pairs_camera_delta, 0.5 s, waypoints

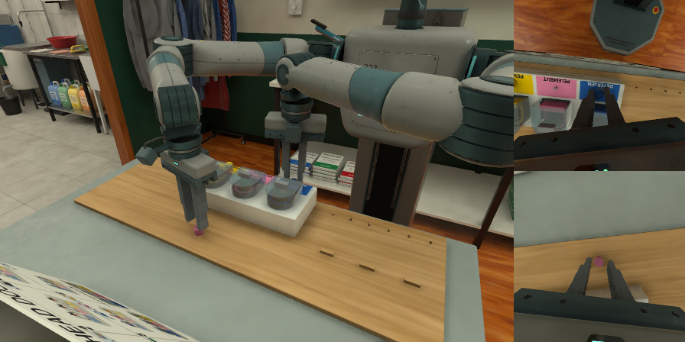R -134 107 669, 3 87 50, -72 -33 61, 34. L 89 23 737, 3 86 50, 97 10 -22, 21. Camera 1327, -3 -86 -50

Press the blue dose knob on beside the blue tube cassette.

R: position x=+3 y=+14 z=+9 | L: position x=+0 y=+0 z=+0 rotation rx=-0.1 ry=+0.1 rz=+0.0 grip=+15
